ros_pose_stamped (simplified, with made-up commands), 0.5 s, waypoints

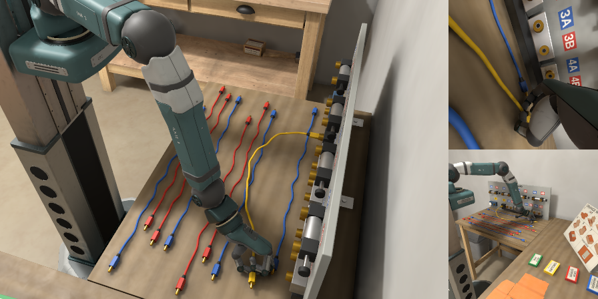R 628 -293 -1, 11 -48 -87, 99 7 9, 0, tips 17 36 105, 19 52 107, 7 44 68. Base. Camera 694 -741 874, -21 67 -71, 95 30 0
pose: {position: {x: 0.6282, y: -0.2932, z: -0.0010}, orientation: {x: 0.669, y: 0.699, z: -0.139, w: 0.212}}
gripper: {position: 0.0000}
thumb: {thumb_x: 0.0166, thumb_y: 0.0362, thumb_z: 0.1048}
index: {index_x: 0.0192, index_y: 0.0524, index_z: 0.1067}
middle: {middle_x: 0.0067, middle_y: 0.0435, middle_z: 0.0684}
base: {forward: 0.0000, left: 0.0000, turn_left: 0.000}

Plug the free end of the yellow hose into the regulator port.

pose: {position: {x: 0.6038, y: -0.2489, z: 0.0553}, orientation: {x: 0.635, y: 0.729, z: -0.153, w: 0.205}}
thumb: {thumb_x: 0.0195, thumb_y: 0.0510, thumb_z: 0.0969}
index: {index_x: 0.0226, index_y: 0.0358, index_z: 0.0969}
middle: {middle_x: 0.0067, middle_y: 0.0435, middle_z: 0.0636}
base: {forward: 0.0001, left: 0.0000, turn_left: 0.000}
